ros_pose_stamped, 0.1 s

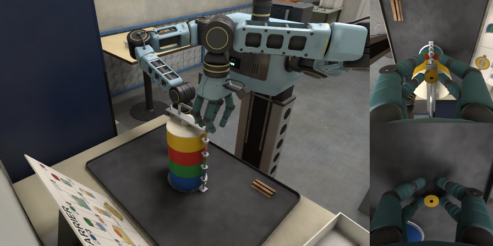R 363 -62 19, 0 0 -100, -100 8 0, 16, tips 18 -17 131, 19 16 130, -19 19 131, -19 -19 131. L 459 155 269, 0 -1 -100, 100 0 0, 20, tips 18 18 131, 19 -18 131, -19 -19 131, -19 19 131. Base. Camera 891 513 629, -57 -61 -55, -73 69 0
right_pose: {position: {x: 0.3630, y: -0.0624, z: 0.0191}, orientation: {x: 0.677, y: -0.736, z: 0.001, w: 0.000}}
right_gripper: {position: 0.0161}
right_thumb: {thumb_x: 0.0184, thumb_y: -0.0165, thumb_z: 0.1308}
right_index: {index_x: 0.0186, index_y: 0.0158, index_z: 0.1302}
right_middle: {middle_x: -0.0186, middle_y: 0.0194, middle_z: 0.1312}
right_ring: {ring_x: -0.0186, ring_y: -0.0194, ring_z: 0.1311}
left_pose: {position: {x: 0.4588, y: 0.1545, z: 0.2689}, orientation: {x: 0.706, y: 0.708, z: -0.002, w: 0.005}}
left_gripper: {position: 0.0200}
left_thumb: {thumb_x: 0.0184, thumb_y: 0.0181, thumb_z: 0.1313}
left_index: {index_x: 0.0186, index_y: -0.0181, index_z: 0.1311}
left_middle: {middle_x: -0.0186, middle_y: -0.0186, middle_z: 0.1311}
left_ring: {ring_x: -0.0186, ring_y: 0.0195, ring_z: 0.1311}
base: {forward: 0.0000, left: 0.0000, turn_left: 0.000}

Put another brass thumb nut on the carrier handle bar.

right_pose: {position: {x: 0.3631, y: -0.0625, z: 0.0317}, orientation: {x: 0.677, y: -0.736, z: 0.001, w: 0.000}}
right_gripper: {position: 0.0201}
right_thumb: {thumb_x: 0.0184, thumb_y: -0.0185, thumb_z: 0.1308}
right_index: {index_x: 0.0186, index_y: 0.0187, index_z: 0.1308}
right_middle: {middle_x: -0.0186, middle_y: 0.0177, middle_z: 0.1313}
right_ring: {ring_x: -0.0186, ring_y: -0.0177, ring_z: 0.1311}
left_pose: {position: {x: 0.4601, y: 0.1532, z: 0.2695}, orientation: {x: 0.706, y: 0.708, z: -0.002, w: 0.005}}
left_thumb: {thumb_x: 0.0184, thumb_y: 0.0183, thumb_z: 0.1315}
left_index: {index_x: 0.0186, index_y: -0.0184, index_z: 0.1312}
left_middle: {middle_x: -0.0186, middle_y: -0.0095, middle_z: 0.1281}
left_ring: {ring_x: -0.0186, ring_y: 0.0085, ring_z: 0.1281}
base: {forward: -0.0001, left: 0.0000, turn_left: 0.000}
